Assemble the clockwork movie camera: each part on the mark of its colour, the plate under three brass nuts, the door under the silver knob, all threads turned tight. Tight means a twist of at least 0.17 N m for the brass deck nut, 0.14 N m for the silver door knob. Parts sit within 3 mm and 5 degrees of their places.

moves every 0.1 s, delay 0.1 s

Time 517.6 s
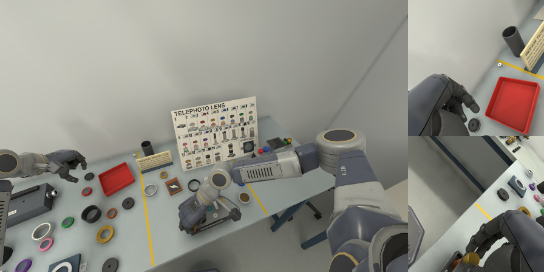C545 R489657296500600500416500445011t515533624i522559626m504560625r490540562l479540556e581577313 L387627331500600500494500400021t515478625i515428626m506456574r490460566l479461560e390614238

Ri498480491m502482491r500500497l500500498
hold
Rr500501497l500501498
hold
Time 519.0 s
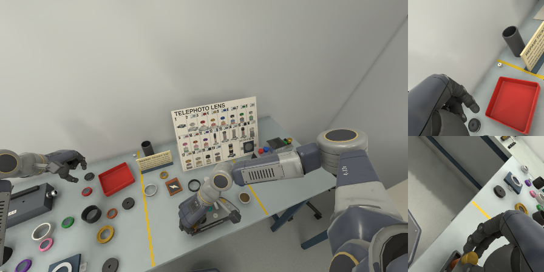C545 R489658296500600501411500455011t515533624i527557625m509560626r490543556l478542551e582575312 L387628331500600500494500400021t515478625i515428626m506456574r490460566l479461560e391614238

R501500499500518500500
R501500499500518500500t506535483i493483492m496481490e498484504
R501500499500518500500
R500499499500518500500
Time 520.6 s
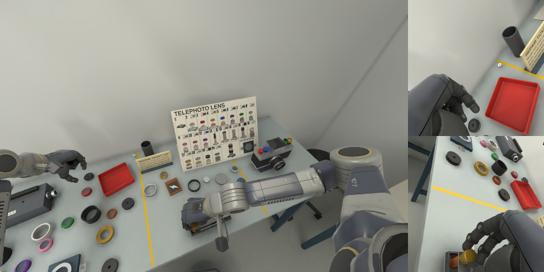C545 R489658297500600501401500512002t511537622i530560626m505546619r490543556l478542551e590585304 L387627331500600500494500400021t515478625i515428626m506456574r490460566l479461560e390614237

hold
hold
Rt509533484i492471488m500497500
hold
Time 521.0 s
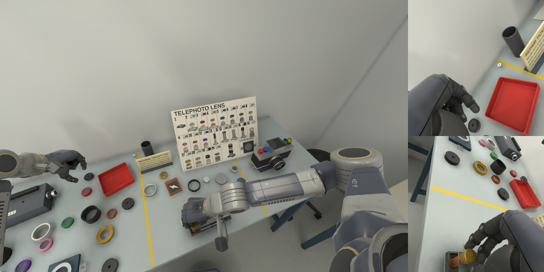C545 R489657297500600500401500512002t511537623i526562627m505546620r490543556l478542551e590585304 L387627331500600500494500400021t515478625i515428626m506456574r490460566l479461560e390614237

R500500498500500500500m500498501
hold
hold
R500500498t510534483m500499500
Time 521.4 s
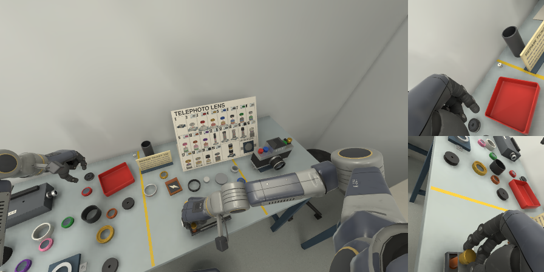C545 R489657298499600500401499512002t511537623i528561627m505546621r490543556l478542551e590585304 L387627331500600500494500400021t515478625i515428626m506456574r490460566l479461560e390614238

R501500499500500500500
hold
Rt509532484i491474488m500493495
hold
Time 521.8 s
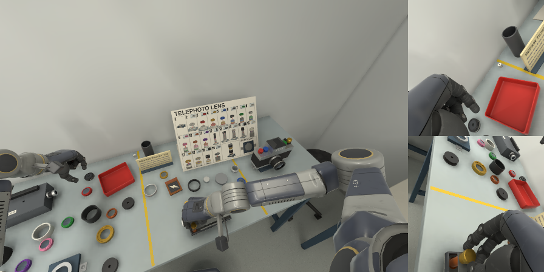C545 R489657298499600500401499513001t512537623i528561627m505546621r490543556l478542551e590585304 L387627331500600500494500400021t515478625i515428626m506456574r490460566l479461560e390614238

Rt509531486i492477491
R500499499t504515494i494488496m500498498
Rt500499500i499501501m500501501
Rt501497500i499503500m500503501
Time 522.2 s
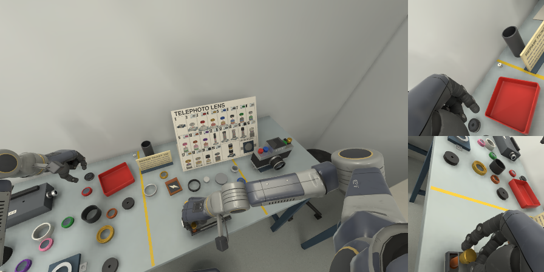C545 R489657298499600500401499513002t511536623i530561627m504546620r490543556l478542551e590585304 L387627331500600500494500400021t515478625i515428626m506456574r490460566l479461560e390614238

Rt501497500i499503500m500504501
Rt501497499i499504499m500505501
Rt501492500i498508499m499514503r500498502l500499502
Rt502489501i497509499m501518503r500497504
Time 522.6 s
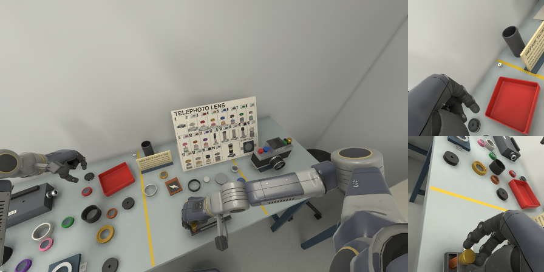C545 R489657298499600500401499512010t512532623i529565627m504550621r490543556l478542551e590585304 L387627331500600500494500400021t515478625i515428626m506456574r490460566l479461560e390614238

Rt502492502i496505499m502516503r500498506l501498505
Rt502497501l501497504
R501500499i498499499m501504501r500500503l501498505
Ri499499500m501502501r500500502l500499504
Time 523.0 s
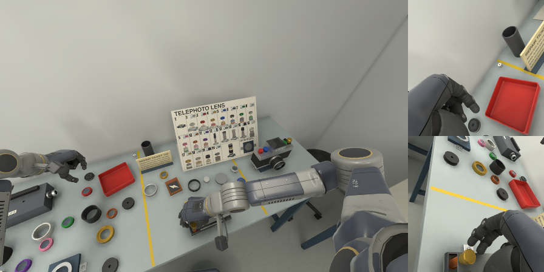C545 R489657298500600500401500512031t514524624i524571625m506568625r490540562l479539557e590585304 L387627331500600500494500400021t515478625i515428626m506456574r490460566l479461560e390614238

Rt501500500r500500502
R500499497r500500502
R500499495500499500500r500500502
R500497495r500500502
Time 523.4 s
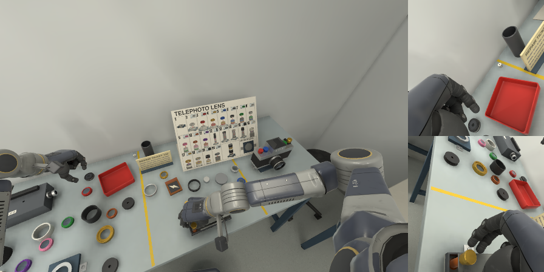C545 R489657297500600500401500512031t515524624i524570626m506570625r490540565l478539559e590585304 L387627331500600500494500400021t515478625i515428626m506456574r490460566l479461560e390614238

R500494497l501500500
R500491499
R501488499
R501490498
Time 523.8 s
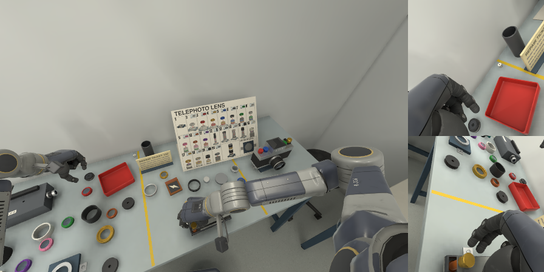C545 R489654296500600500401500511031t515524624i524570626m507570625r490540566l479539559e590583305 L387627331500600500494500400021t515478625i515428626m506456574r490460566l479461560e390614238

R501495499
hold
hold
R497493508500503500500
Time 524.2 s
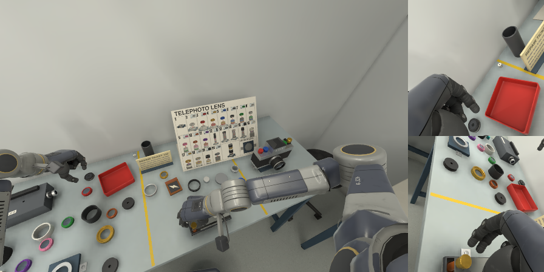C545 R489652296500600500401500511031t515524624i524570626m507570625r490540566l479539559e590582305 L387627331500600500494500400021t515478625i515428626m506456574r490460566l479461560e390614238

R493488519500508500500
R487492532500513500500
R484499541500517500500e484508507
R487506534500514500500
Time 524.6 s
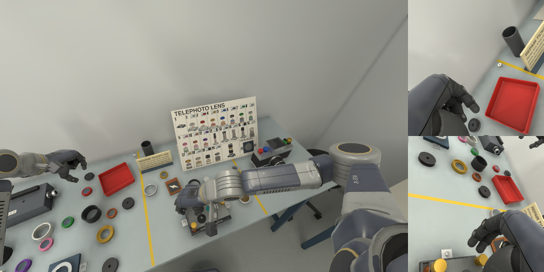C545 R484650310500600500404500529031t515524624i524570626m507570625r490540566l479539559e586584308 L387627331500600500494500400021t515478625i515428626m506456574r490460566l479461560e390614238

R492510521500509500500
R497507509
hold
hold
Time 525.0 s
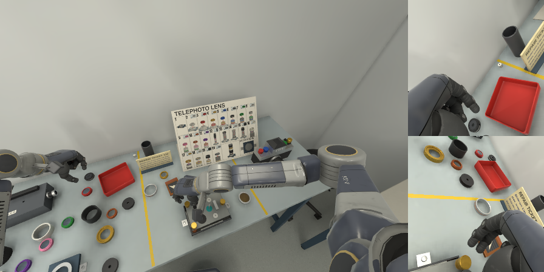C545 R481652316500600500407500537031t515524624i524570626m507570625r490540566l479539559e583586308 L387627331500600500494500400021t515478625i515428626m506456574r490460566l479461560e391614238

hold
R501505499
R501510499
R502511499
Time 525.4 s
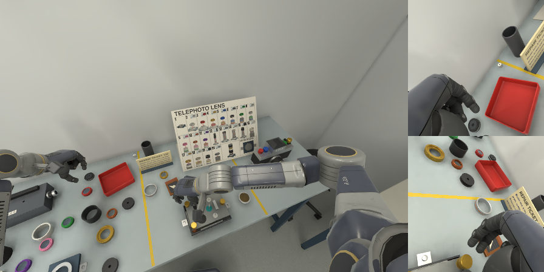C545 R481655316500600500407500537031t515524624i524570626m507570625r490540566l479539559e583588308 L387628331500600500494500400021t515478625i515428626m506456574r490460566l479461560e391614238

R502509498
R501505499
hold
hold
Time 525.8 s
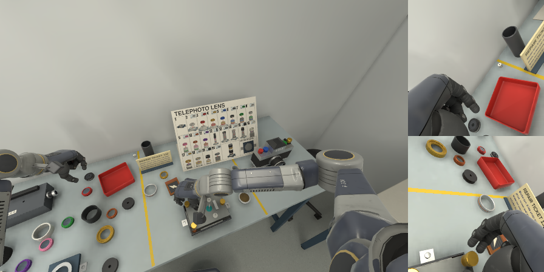C545 R482657316500600500407500537031t515524624i524570626m507570625r490540566l479539559e583590307 L387627331500600500494500400021t515478625i515428626m506456574r490460566l479461560e390614238

hold
Rt500504500i500494500m500495500
hold
Rt500504500i500494500m500494500
Rt500504501i500494500m500494500
Rt500504500i500494500m500494500
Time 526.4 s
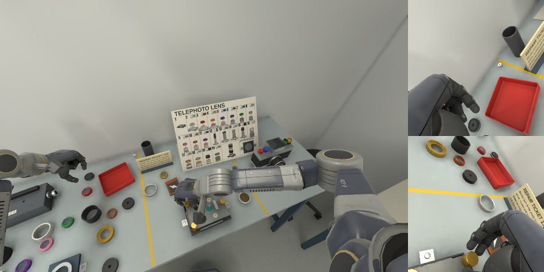C545 R482657316500600500407500537022t515528624i524564626m507565626r490540566l479539559e583590307 L387627331500600500494500400021t515478625i515428626m506456574r490460566l479461560e390614238

Rt500504500i500493500m500494500
Ri500498499m500499499
Rt501514496i498492497m499493497r500500499l500500499
Rt503528489i497486494m499487493r500500497l500500498
Rt505537482i496481492m499482491l501500497
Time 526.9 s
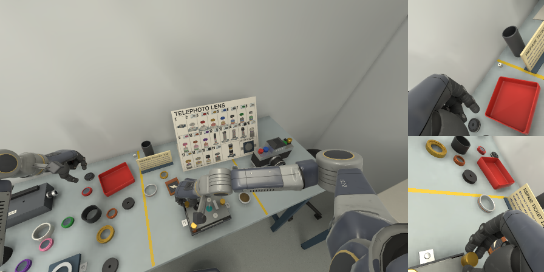C545 R482657316500600500407500537013t515532624i524560626m506559625r490540565l479539559e583590307 L387628331500600500494500400021t515478625i515428626m506456574r490460566l479461560e391614238

Ri496481492r500500497
Ri496480491r500500497l501501497
Rt504535483m497482491
Rr500500497l500500498
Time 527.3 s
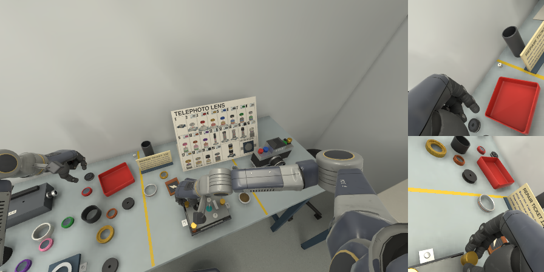C545 R482657316500600500407500537011t515533624i525559625m506558625r490540561l479540555e583590307 L387627331500600500494500400021t515478625i515428626m506456574r490460566l479461560e390614238

Rr500500497l500500498
Ri494480491m504490494l500500498
hold
R499499499501500500500r500501498l500501498
